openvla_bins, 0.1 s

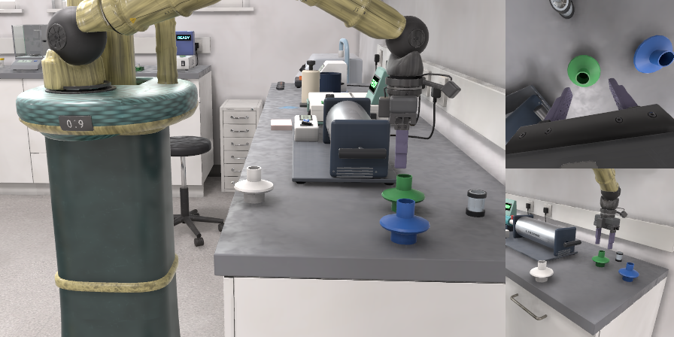R 283 -22 1122, 2 97 26, -24 25 -94, 68. Camera 1258, -1 -97 -26

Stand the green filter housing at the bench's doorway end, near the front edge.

128 128 129 128 128 128 158
